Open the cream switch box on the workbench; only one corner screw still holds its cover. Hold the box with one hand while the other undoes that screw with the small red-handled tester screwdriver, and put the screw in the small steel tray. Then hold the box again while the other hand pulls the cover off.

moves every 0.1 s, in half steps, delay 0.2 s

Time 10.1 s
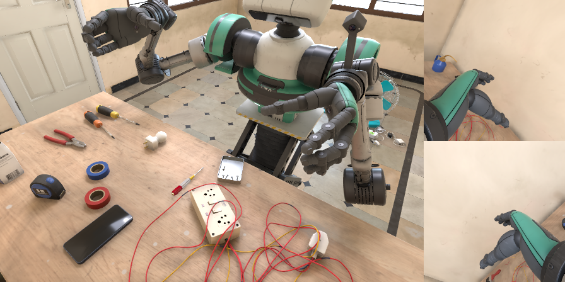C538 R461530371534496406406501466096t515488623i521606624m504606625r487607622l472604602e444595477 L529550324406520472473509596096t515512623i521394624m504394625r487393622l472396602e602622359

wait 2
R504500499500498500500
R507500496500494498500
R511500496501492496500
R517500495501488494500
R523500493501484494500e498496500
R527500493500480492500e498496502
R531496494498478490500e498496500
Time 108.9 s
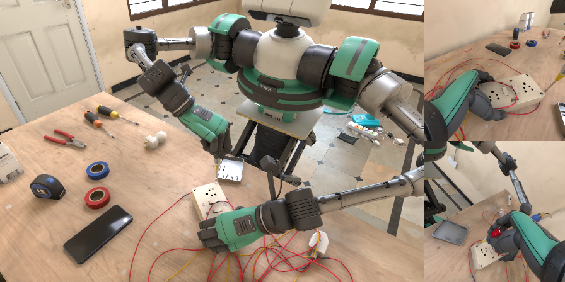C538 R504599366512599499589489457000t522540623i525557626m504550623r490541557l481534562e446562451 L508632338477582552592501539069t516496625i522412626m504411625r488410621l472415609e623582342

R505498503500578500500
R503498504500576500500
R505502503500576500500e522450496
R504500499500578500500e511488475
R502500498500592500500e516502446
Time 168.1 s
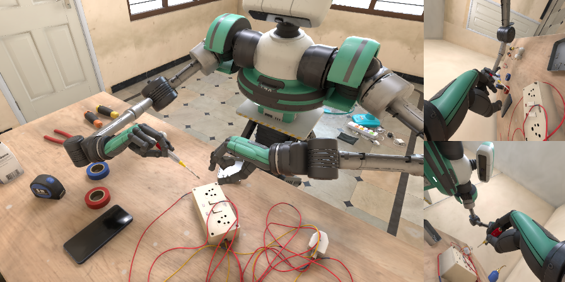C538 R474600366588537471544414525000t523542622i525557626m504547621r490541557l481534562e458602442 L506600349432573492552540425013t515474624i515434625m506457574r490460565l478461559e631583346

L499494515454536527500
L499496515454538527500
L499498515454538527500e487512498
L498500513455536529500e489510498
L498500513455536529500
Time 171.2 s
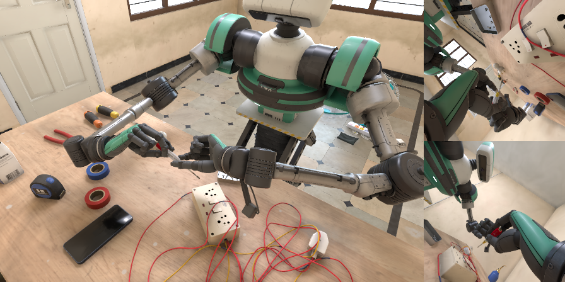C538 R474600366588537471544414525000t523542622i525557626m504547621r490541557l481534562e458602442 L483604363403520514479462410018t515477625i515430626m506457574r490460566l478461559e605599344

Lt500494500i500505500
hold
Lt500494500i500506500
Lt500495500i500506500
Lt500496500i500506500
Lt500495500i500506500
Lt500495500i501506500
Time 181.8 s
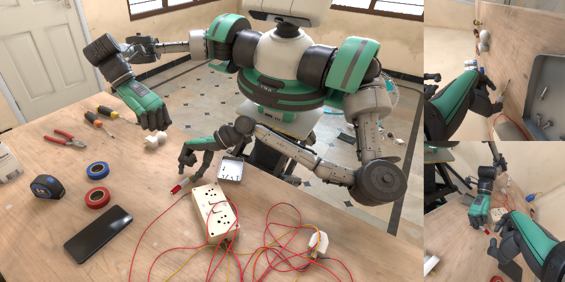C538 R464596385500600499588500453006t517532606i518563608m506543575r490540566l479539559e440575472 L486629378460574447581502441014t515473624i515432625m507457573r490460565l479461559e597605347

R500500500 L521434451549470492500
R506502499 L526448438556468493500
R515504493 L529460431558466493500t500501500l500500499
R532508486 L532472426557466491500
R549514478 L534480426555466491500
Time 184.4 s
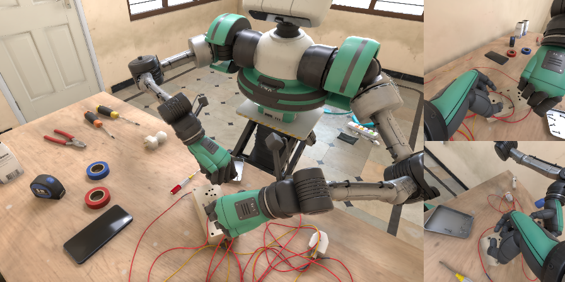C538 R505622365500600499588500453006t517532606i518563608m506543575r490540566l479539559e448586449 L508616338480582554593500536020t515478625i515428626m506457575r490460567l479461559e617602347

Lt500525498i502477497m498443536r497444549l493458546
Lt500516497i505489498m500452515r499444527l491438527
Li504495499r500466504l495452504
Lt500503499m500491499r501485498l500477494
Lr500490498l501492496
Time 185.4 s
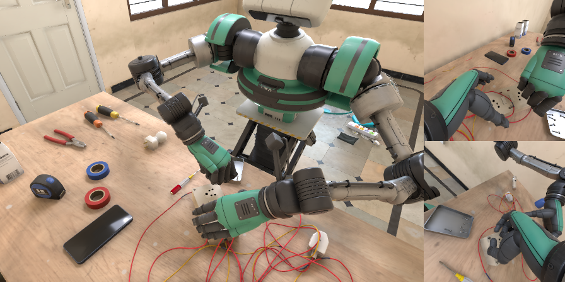C538 R505622365500600499588500453006t517532606i518563608m506543575r490540566l479539559e448586449 L508616338480582554593500536096t515511623i521395624m504394625r488394621l472395602e617602347

R500508500t500502499i500498499m500500499r500500499l501500500 L500520500t500499500m500503500
R500512502t501504499i501496499m500500498r500500498l501500498 L500532500l500501501
R500514502t500498502i500502502m500500501r500500501l500500501 L500542502l501502501e507506505
R500518500l500500501 L500548502l501500500
R500516500 L500542500l500499500
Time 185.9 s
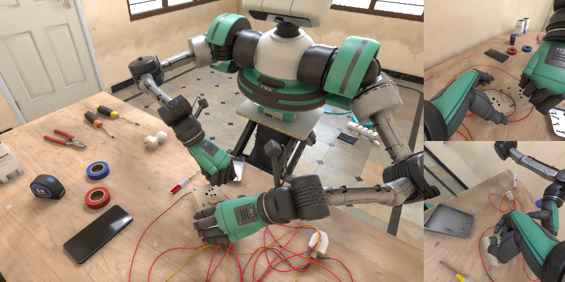C538 R505624365500600499588500453000t518535605i519558606m506543572r490540565l479539558e448586449 L508622338480582554593500536095t515508624i521397625m504398625r488397622l472399604e618603348

R500512500 L500536500
R498508500 L500524500
L500514500
R500502500 L500506500
hold
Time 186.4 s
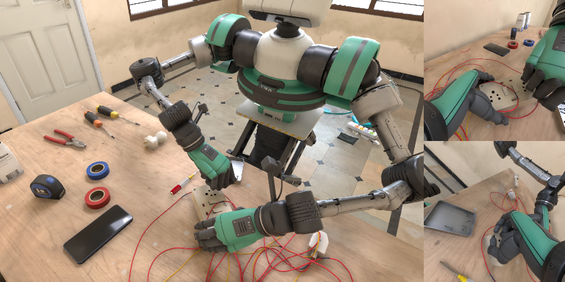C538 R505628365500600499588500453004t518533607i518561608m506543574r490540566l479539560e448588449 L508631338480582554593500536095t515508624i521397625m504398625r488397622l472400605e619605349

hold
Lr500501500l500501501
R500500502 Lt500492501i500506500m500506500r500506500l500505503
R500502502 Lt500486501i500512500m500512500r500512500l500510504
Lt500487500i500511500m500512500r500512500l500510504
R500502500 Lt500490500i500510500m500512500r500512500l500510501
R498502500 Lt500497500i499500500m500501500r500502500l500509500
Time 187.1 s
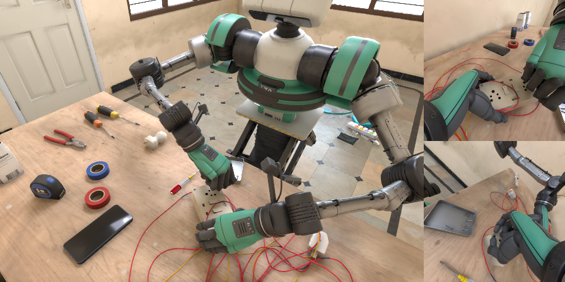C538 R505628365500600499588500453004t518533607i518561608m506543574r490540566l479539560e448588450 L508632338480582554593500536076t515498625i521407626m504407625r488406622l473409609e619606350

Lt500484500i500507500m500504500r500502500l500500499
Lt501469498i500513500m500507499r500504500
Lt502459494i500520499m500511499l501497500
Lt502460494l501500500
Li499520499m500512499
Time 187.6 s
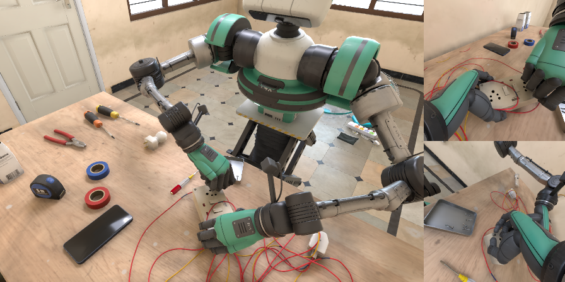C538 R505628365500600499588500453004t518533607i518561608m506543574r490540566l479539560e448588450 L508632338479582553593500536070t516496624i521411626m504410625r488410621l472413609e619606350

Rt500503500i500497500 Li499521499l501502500
R502500500t500505500i500495500 Lt502461493
Rt500500499i500495500
Ri501495500 L500500500
Rt500497500i501495500 Lt501461493
Ri501495500 Lm501513499
Rt501507497i501494496m500500499r500500499l500500499
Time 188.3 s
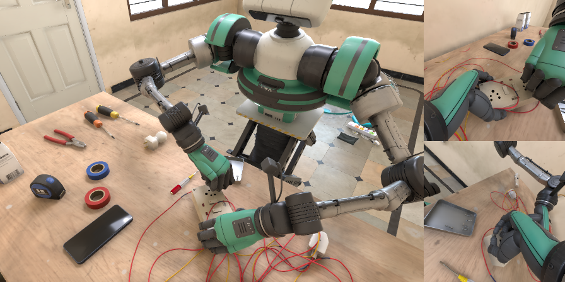C538 R505628365500600499588500453000t518534606i519556608m506543574r490540566l479539560e448588450 L508632338479582553593500536069t517495624i521410625m503410625r487409621l472414609e619606350

Rt502515493i502489492m500500497r500500497l500500497
Rt502519489i503486489m500500497l501500497
R500500500t501511494i502491494m500500497r500500497 L500500502
Rt501510495i502492495m500500497r500500497l501501498
Rt500507497i501494497m500500497l500500498
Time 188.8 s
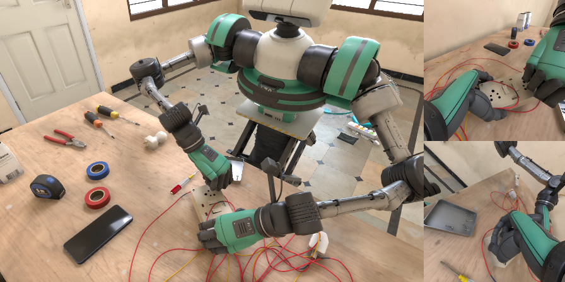C538 R505629365500600499588500453000t518539604i520550605m506543571r490540563l479539557e448588450 L508632338479582553593500536069t517494624i521410625m504410625r487409621l472414609e619606350

Rt500504499i501496499m500500497r500501498l500501498 Lt501461493
Rt500502500i500498500m500500499
Rt499503500i499498500m500500501r500501501l500500501
Rm500500502
R500498498m500500502r500500502
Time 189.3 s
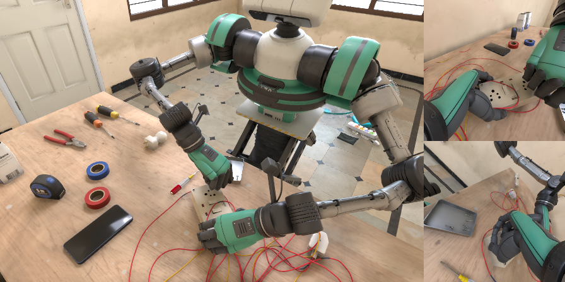C538 R505628365500600499588500453000t519539605i520549606m506543567r490541560l479540554e448588450 L508632338479582553593501536069t517494624i521410625m504410625r487409621l472414609e619606350

R498494498i501497499l500500501e498490498
R500490498t500504498m500500501
R500486498t500504498
R500480500
R500478500i500496498
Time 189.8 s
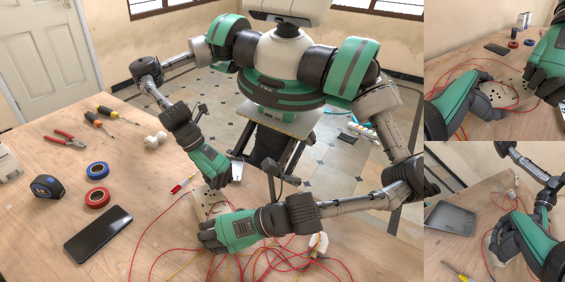C538 R505627365500600499588500453000t518539606i520549607m507543570r490541562l478540556e448587450 L508632338479582553593500536069t518494624i521410625m504410625r487409621l472414609e619606350

R500478500 Li500523498m500514498l501502500
R502478500t501505497i500497498 Lt499460492
R502482500t501506497
Rt501507497i501496497 Lt499460492
Rt500505498i500497498m500500498r500500497l500501498
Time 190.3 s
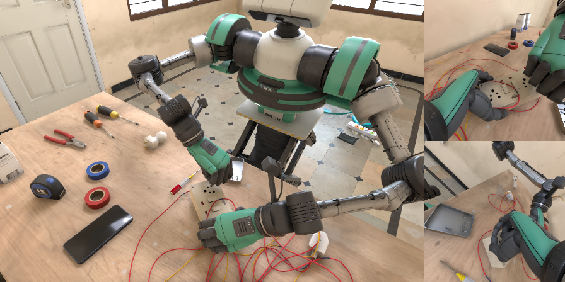C538 R505623365500600499588500453000t517539607i520549608m507543570r490541562l478540556e448585449 L508631338479582554593500536069t519494624i521410625m504410625r487410622l473416609e619606350

Rt500502499i499499499
R498502500i500500499 Lm501514498l500501500
R498504500t501499499i500502499m500500501r500500501l501499501
R496508501t500495499i499507500m500500502r499500503l501498503
R496512499t500493501i499510501m500500506r500500504l500500503
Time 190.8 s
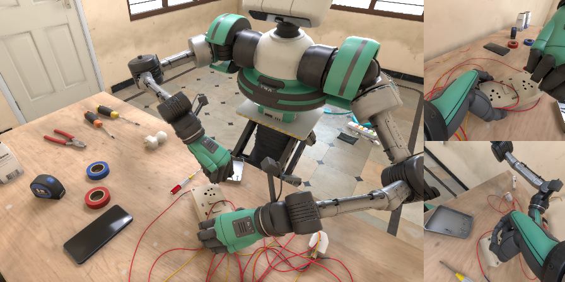C538 R505622365500600499588500453000t517540607i519551608m507543568r490541560l478541554e448585449 L508632338479582553593500536069t518494624i521410625m504410625r487410621l472416609e619606350

R498516498t500494501i499509501m500500502r500501503l500500503
R500518500m500500502r500500502
R500520500i499501500m500500502r500500502
R498518500l500499501
R500516500i500499500r500499501
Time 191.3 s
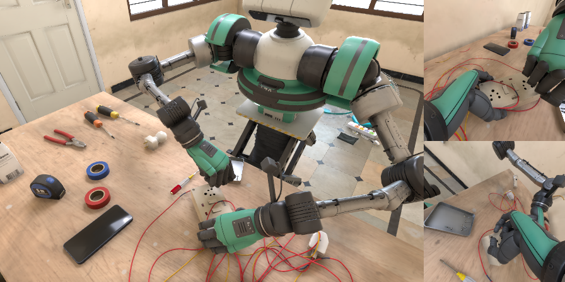C538 R504625365500600499588500453005t517533607i518562608m507543572r490541564l479540558e448587449 L508632338479582553593500536069t518494624i521410625m504410625r488410621l472417609e619606350

R500512500t500501500r500499501
R500510500
hold
Ri500499500
hold
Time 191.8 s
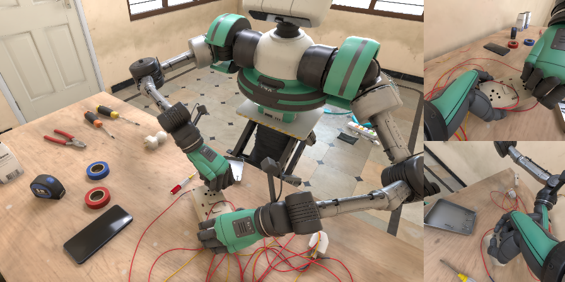C538 R504629365500600499588499453005t517533606i518562608m507543574r490540566l478539559e448588450 L508632338479582553593501536069t517494624i521410625m504410625r488409621l472417609e619606350

hold
Rt500504500i500495500
hold
Ri500495500
Ri500495500
Rt500501500
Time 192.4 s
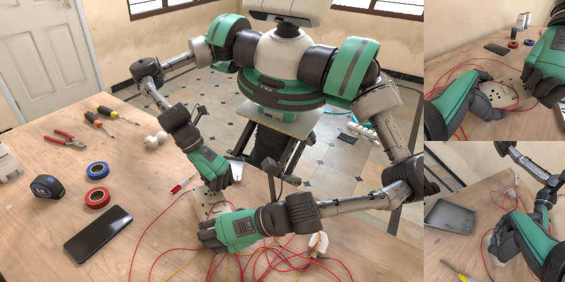C538 R504629365500600499588499453000t517536606i518558607m507543574r490540566l478539559e448588450 L508632338479582553593501536069t517494624i521410625m504410625r488409621l472417609e619606350

Rt500502500i500496500
Rt500503500i500501500
Rt500499500i500500501
Rt501505497i501494497m500501498r500500499l501501499
Rt502511493i503487493m500500497r500500497l501500497
Rt502516489i503484489m500500497l501500497
Rt502514491m500500497r500500497l501500497 Li499524498
Rt502515491i504484490m500500497r500500497
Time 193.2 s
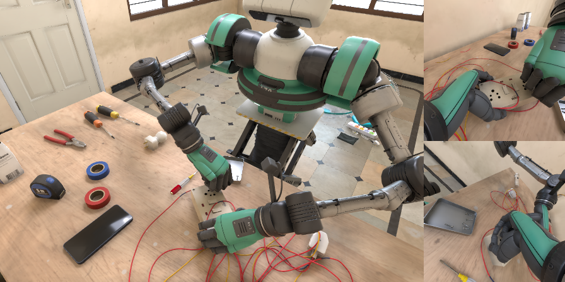C538 R504629365500600499588499453000t518539604i519554607m507544572r490540565l479539558e448588450 L508632338479582553593501536069t517494624i521410625m504410625r488409621l472417609e619606350

Rm500500497r500500497l500500498
Ri503484489m500500497r500500497l500500498
Rm500500497r500500497l500500498
hold
Rm500500497r499501498l500501498
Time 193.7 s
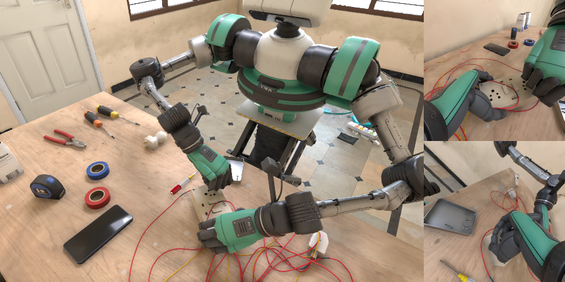C538 R504629365500600499588499453000t518540605i519554607m507544568r491540560l479539554e448588450 L508632338479582553593501536069t517494624i521410625m504410625r488409621l472417609e619606350

hold
R498502500
R498500500m500501499r500501499l500501499
R498496502
R498494502
R500490500r500502499l500501500
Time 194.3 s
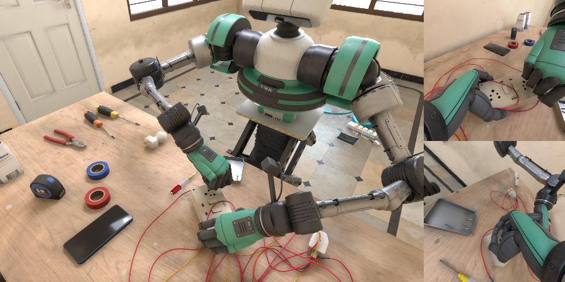C538 R504629365500600499588499453000t518540605i519554607m507544563r490541557l478541551e448588450 L508632338479582553593501536069t517494624i521410625m504410625r487409621l472417609e619606350

R500488500
R500486502
R500486502
R500488502i504483487
hold
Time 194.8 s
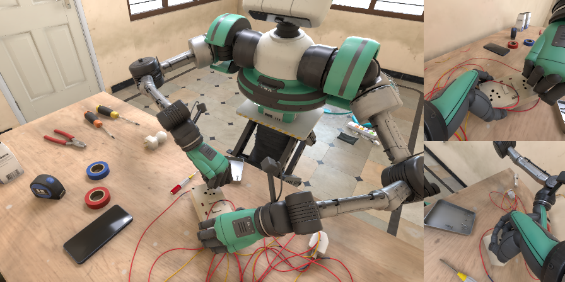C538 R504627365500600499588500453000t518540605i519553607m507545563r490543556l478542551e448587450 L508631338479582553593500536069t518494624i521410625m504410625r488410621l472417609e619606350

hold
hold
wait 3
R502496502500492500500 L500504500498500498500
R502496502500484500500t502517488i504481484 L500504500495500497500t500454490i500527498m500516498r500506500
R502496502500474500500t502518488i505481484 L500504500493500497500t500453489
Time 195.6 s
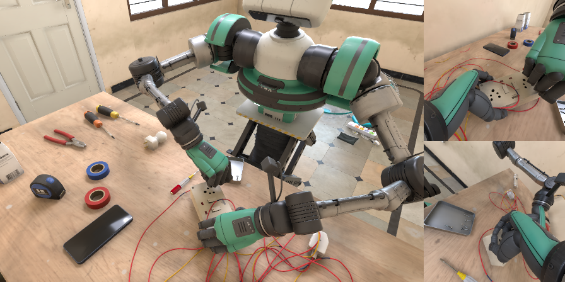C538 R504626365500600500588500453000t518540605i519553608m507545563r490543556l478542551e448587450 L508631338479582554594500535069t519494624i521410625m504410625r488410621l472417609e619606350

R502496500500468500500t502520487i505479483e510496478 L500506500493500497500
R502496500500466500500 L500506502493500497500i499527497m500516498
R502496500500468500500 L500506502493500497500
R502496500500470500500 L498506502495498497500
R502494500500474500500 L498508502495498497500
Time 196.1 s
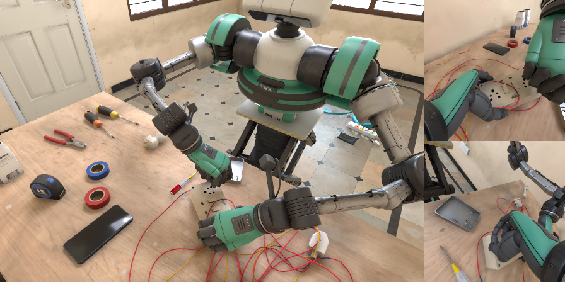C538 R504626365500600500598500479000t518539607i519552608m507545563r490543556l478542551e451587444 L508631338481585550594501535069t519494624i521410625m504410625r487410622l472417609e619605349

R502494500500482500500 L500508502495500497500
R502492500500488500500 L500508502495500497500
Lm500517498
R500494500500498500500
hold
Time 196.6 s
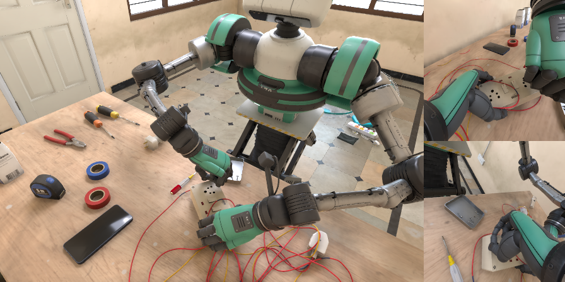C538 R504625365500600500600500494000t518539607i519552609m507545563r490543556l478542551e453587441 L508631338481586547594501535069t519494624i521410625m504410625r487410622l472417609e619605349

Lt500452488
R502496500500498500500t502523483i505479479 Lt501449486i499529497m501518497r500506500
R502496500500492500500t503524482i506478478 Lt501447485i499531497r501507500
R502496500500484500500 L498512502t501446484i499531496m500519497l500501500
R502494500500476500500 Li499532496m500519497
R502494500500470500500 L498514502r500507500
R502492500500470500500
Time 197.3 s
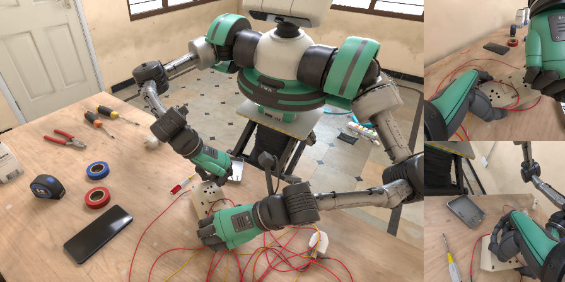C538 R504625365500600500600500500000t519539607i519552609m507545563r490543556l478542551e454587439 L508631338481586547594501535068t519494624i521410625m504410626r488410622l472417609e619605349

R502492500500472502500e514486477 L500516502l500501500
R502492500500474502500e512484479 L500518502
R502490502500478500500
R502490502500486500500
R500490500500492500500 L498520502
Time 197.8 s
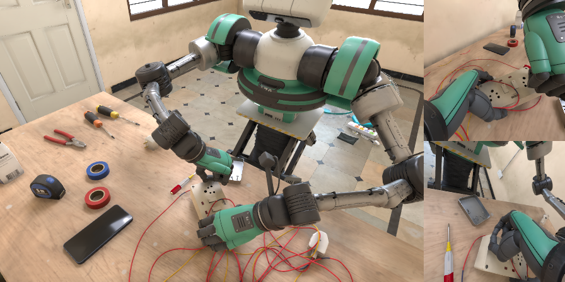C538 R505625365500600500597500525000t519539607i519552609m507545563r490543556l478542551e458585433 L508631338481586547594502535068t519494624i521410625m504410626r487411622l472418609e619605349

hold
hold
hold
R502498502500492500500t501523483 L500516502501498496500
R502502502500482500500 L500514502503498495500t500448485i499531496r500506500
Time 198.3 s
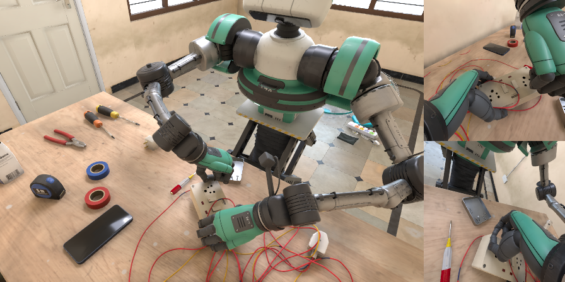C538 R505624365500600500595500532000t519539607i519552609m507545563r490543556l478542551e459585431 L508631338481586547594502535068t520494624i521410625m504411626r487411622l472418609e619605349

R502508502500470500500 L500512500504498497500t500449486i499530497
R502510500500460500500t501522484i506479479 L500508500504498499500
R502510500500450500500e528482468 L500506500504498499500t501450487m500518497
R502510500500442502500e532466465
R500508502500438502500t500521485i505479480e533454463 L500502498
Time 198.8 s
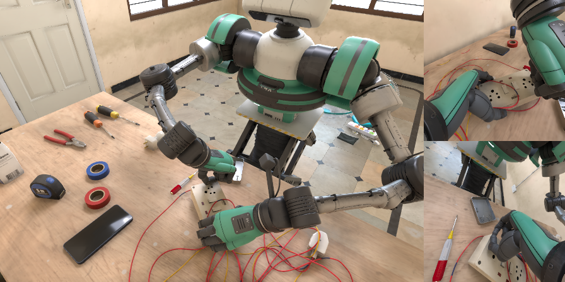C538 R505626365501600500584500554000t519539607i519552609m507545563r490543556l478542551e462585428 L508632338481585550594501535068t518494624i521410625m504410626r487410622l472418609e619605349

R500504502500438502500e534450467 Lt501451488i500529497r501506500
R500500502500444500500e531458471
R500498502500454500500e524464479
R500496500500468502500
R500492500500480502500
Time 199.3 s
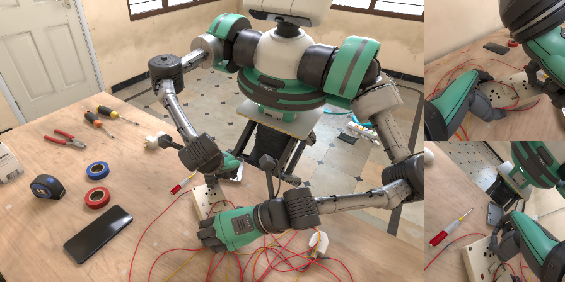C538 R505627365501600499546500589000t518539607i519552609m507545563r490543556l478542551e470574419 L508632338481584550594501535068t517494624i522410625m504410625r488410622l472418609e619605349

R500490500500490500500 L500502500
R500492500
R500494500 L500502500502500500500
hold
hold
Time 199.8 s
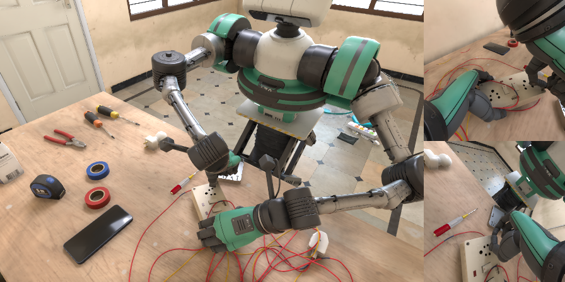C538 R505625365500600499535501594000t517539607i519552609m507545563r490543556l478542551e473571417 L508632338481584550594501535068t517494624i522410625m504410625r488410622l472418609e619605349

hold
R498498500e500490500 Lt501456491i499526498m500516498r500505500l500499500
R500492502500504500500e498482500 Lt499476499i499513501m500507500r500500501l501496500
R501482504500514500500e491476506 Lt498500501i499498501m500496500r500494500l500487498
R504478507500526500500e482480512 Lt498509500i500493500m500493500r500493500l500486497
R507476513500544500500e466486525 Lt498510499i500493499m500493499r500494499
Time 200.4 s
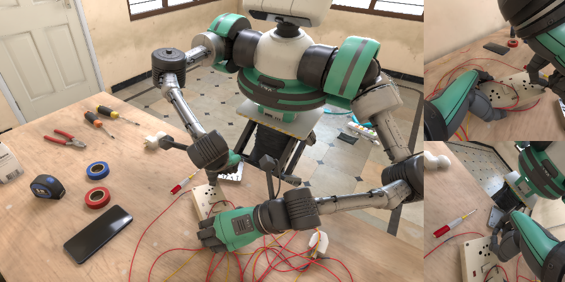C538 R505623366500600499537501593000t517539607i519552609m507545563r490543556l478542551e473569418 L508632338481584550594501535070t517495625i521410626m504409626r488409622l473415609e619605349

R512478520500560498500e450492538 Lt499508499i500494499r500497500
R518484529500576498500e436504556 Lt500502500i500498500m500499500
R523492536500588498500 Ll500499500
R525502542500592498500 Li500501500r500501500
R527510544500592498500t503520487i505480481e434500590 Lt500499500i500501500l500499500
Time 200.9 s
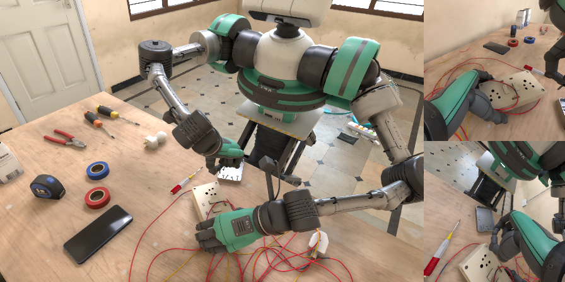C538 R508619370499600499577501564000t517539607i519552609m507545563r490543556l478542551e463566426 L508632338481584551594500535088t515505624i521401625m504402625r488401622l472403606e619605349

R527518546502592498500t505521485i504482485e443492593 L498500502
R527522544500592498500e453486591 L499500504
R525532542500588498500e463484583 L498500509502500500500
R522536539500580498500t505519487i504484487e475480568 L498498509
R518536529500562498500e485482546 L496498511502500502500r499501500
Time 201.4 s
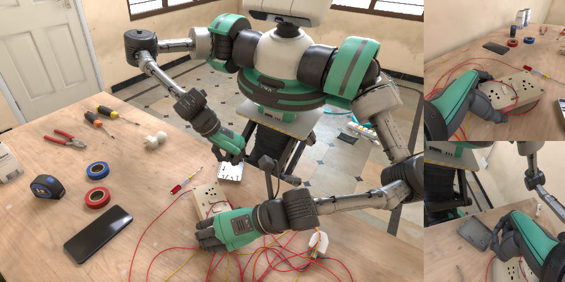C538 R515623381499600500599501487000t516541606i520550607m507545563r490543556l478542551e447565448 L508632339481584551594500535086t515504624i521403625m504403625r488402622l472402606e619605349

R511522514500534498500i504483487r500500501e494486522 Ll500499499
Rt504516489i503486489m500501498r500501499l500500499
Rt504511493i503490493m500501497r500501498l500501498
Rt503507495i501494495 Ll501501501
R500498500500500500500t502503497i501498497m500501498r499501498l500501498 L500498500
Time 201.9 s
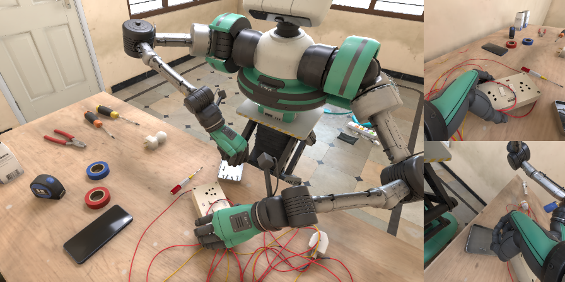C538 R518629386500600500588500452000t515541606i519550608m507545561r490544555l478542550e444561458 L507632340480583552594500535086t515504624i521403625m504403625r487402621l472402605e619606350

Rt501500499i500501499m500501500r499500499l501500500 L500496500l501501500
Rt501500499m500499503r500499501l500499501 Lt500502500i500498500m500498500r500498500l500497498
Rt501498500i500503501m500499505r500499503l500499503 L500492500t500503500i500497500m500497500r501496500l500495497
Rt501493500i500508501m500499505r500498508l501498506 L500484500r501496500
R505496495t501490501i499511501m499499507r500498506l501497508 L500472500r500497500l499494497
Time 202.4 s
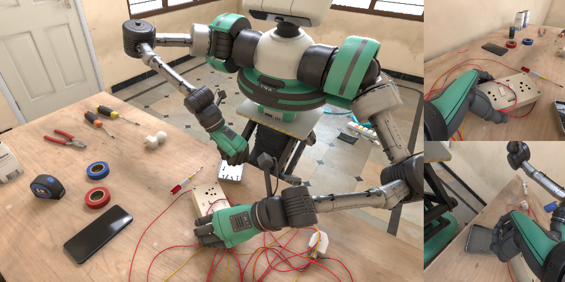C538 R518629385500600500588500452000t516540605i520552607m507545563r490543555l477542550e444561458 L507631340480583552594500535090t515506624i521400625m504401626r487401622l473403606e618605350

R509494486500502500500i498509501m499498509r500498507l501498504 L499462496l499494497
R519492470500504500500m500499508r500499505l500500502 L499452484
R526490456500504500500t500499500i499501500r500499503l500500502 L496450470
R531492441500504500500r500500502 L495454452502500502500r500501500
R533496428500504500500t500501500e534496432 L492464440l500501500
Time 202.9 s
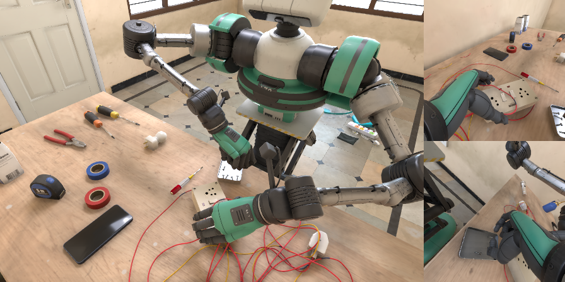C538 R521627381500600500587500450008t517530606i518564608m506543574r490540565l478540557e445561454 L507622338480583552594500535092t515507624i521399625m504400625r488397622l472397603e617603348

R531502420l501500501e539502429 L492472436r500501500l500502501
R528508417498502500500i500499499e543510430 L492480440502500500500r500501500l500502501
R525516422t500501500e541520439 L495488454l500502502
R521518431i500499500e539522448 L496492470l500501501
R516518446e531520461 L499496484
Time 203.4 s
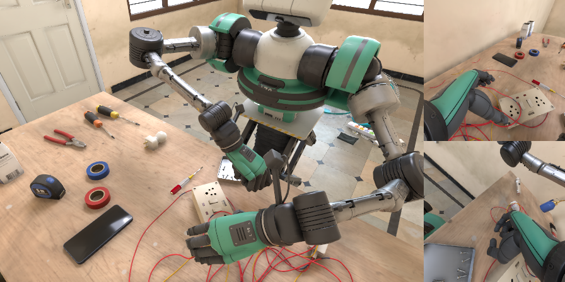C538 R529628362500600501586501448007t517531606i518563608m507543574r490540566l479539559e454561437 L505615323480582554594500535092t515507624i521399625m504400625r488399621l472399604e609599345

R513518461e525518471
R509512476e515514483
R505510485e510508490
hold
hold
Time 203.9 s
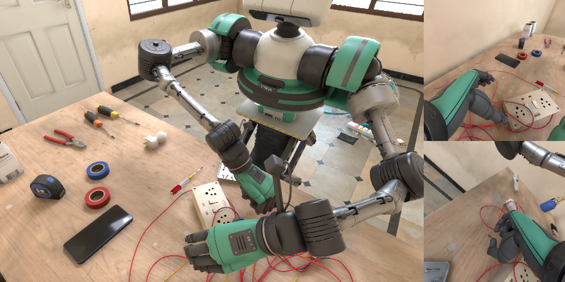C538 R532632350500600500586500448006t517532606i518563608m507543574r490540566l479539559e462566427 L504614320480582554594500535092t515507624i521399625m504400625r488399621l472400605e606598344

hold
hold
R500506500
R502512500
R502520500
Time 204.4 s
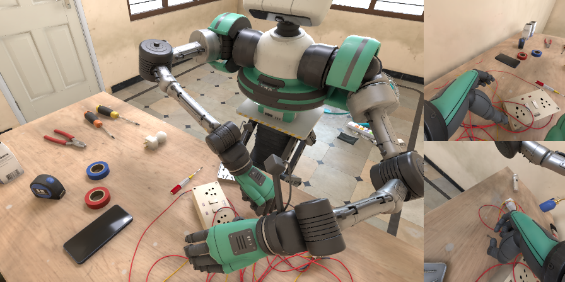C538 R532633350500600500585500448006t517532606i518563608m507543574r490540566l479539559e462567426 L504614320480582554594500535092t515507624i521399625m504400625r488399621l472400605e606598344

R502524500
R500524500500500498500
R500520500
R500514500
R500508502
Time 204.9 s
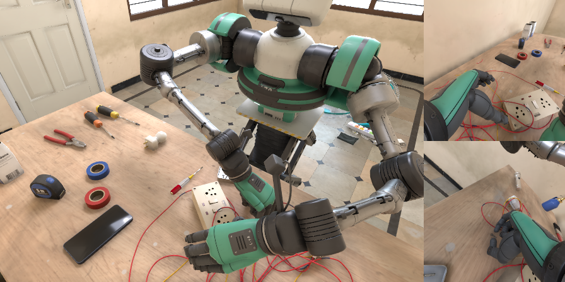C538 R532638350500600500585500448006t517532606i518563608m507543574r490540566l479539559e463570426 L504614320480582554594500535092t515507624i521399625m504400625r488399621l472400605e606598344

hold
hold
Rt500504501i500496501
hold
R500504502502500502500i500496500
Rt500502500i500495500
